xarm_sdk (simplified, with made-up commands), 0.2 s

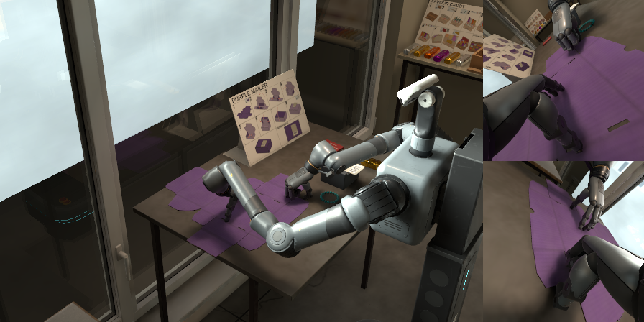R 488 -45 1, 0 -1 -100, 65 76 -1, 14, tips 14 12 109, 25 42 64, 6 44 75, -13 40 67. L 620 152 16, 3 -4 -100, -1 100 -4, 96, tips 17 14 121, 29 -106 123, 6 -107 124, -18 -107 121. Camera -404 1477 1263, 51 -68 -53, -80 -60 0
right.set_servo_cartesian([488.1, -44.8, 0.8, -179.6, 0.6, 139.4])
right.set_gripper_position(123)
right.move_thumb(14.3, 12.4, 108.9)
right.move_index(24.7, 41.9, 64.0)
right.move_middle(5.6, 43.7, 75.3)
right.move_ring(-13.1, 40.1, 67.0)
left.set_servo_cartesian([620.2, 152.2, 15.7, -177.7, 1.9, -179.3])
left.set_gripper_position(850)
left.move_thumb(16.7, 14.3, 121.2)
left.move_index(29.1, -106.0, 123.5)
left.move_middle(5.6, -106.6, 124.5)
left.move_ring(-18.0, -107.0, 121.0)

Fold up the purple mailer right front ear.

right.set_servo_cartesian([491.3, -39.5, -0.2, -179.9, 0.2, 139.3])
right.set_gripper_position(98)
right.move_thumb(17.2, 15.1, 108.2)
right.move_index(24.3, 41.6, 64.3)
right.move_middle(5.6, 43.6, 75.3)
right.move_ring(-13.1, 40.1, 67.3)
left.set_servo_cartesian([618.3, 153.0, -6.4, -179.6, 0.3, -179.6])
left.set_gripper_position(789)
left.move_thumb(18.7, 6.2, 123.2)
left.move_middle(5.6, -109.2, 125.6)
